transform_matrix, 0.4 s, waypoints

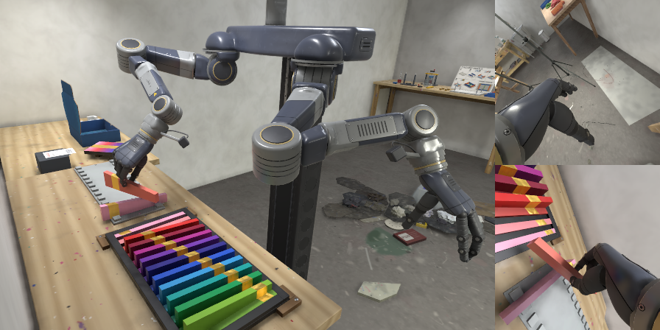R 474 -116 964, 15 -36 -92, 92 40 -1, 2, tips 15 35 124, 16 59 125, 7 45 63, -10 42 56, -22 42 51. L 90 570 999, 4 -4 -100, -4 -100 4, 96, tips 15 12 123, 21 -106 124, 4 -106 125, -13 -107 122, -28 -104 102. Base. Camera 730 743 1371, -59 -71 -38, -78 62 3
right matrix: -0.367 0.918 0.148 0.474 0.845 0.396 -0.359 -0.116 -0.388 -0.007 -0.922 0.964; gripper: 0.002; thumb: 0.015 0.035 0.124; index: 0.016 0.059 0.125; middle: 0.007 0.045 0.063; ring: -0.010 0.042 0.056; little: -0.022 0.042 0.051
left matrix: 0.999 -0.036 0.037 0.090 -0.034 -0.998 -0.044 0.570 0.038 0.043 -0.998 0.999; gripper: 0.096; thumb: 0.015 0.012 0.123; index: 0.021 -0.106 0.124; middle: 0.004 -0.106 0.125; ring: -0.013 -0.107 0.122; little: -0.028 -0.104 0.102
base: 0.000 0.000 0.000

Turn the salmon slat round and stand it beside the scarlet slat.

right matrix: -0.797 0.510 0.325 0.465 0.471 0.860 -0.195 -0.031 -0.379 -0.003 -0.925 0.964; gripper: 0.000; thumb: 0.016 0.044 0.121; index: 0.017 0.050 0.122; middle: 0.007 0.044 0.064; ring: -0.011 0.042 0.056; little: -0.021 0.042 0.051
left matrix: 0.999 -0.036 0.037 0.091 -0.034 -0.998 -0.043 0.570 0.038 0.042 -0.998 0.999
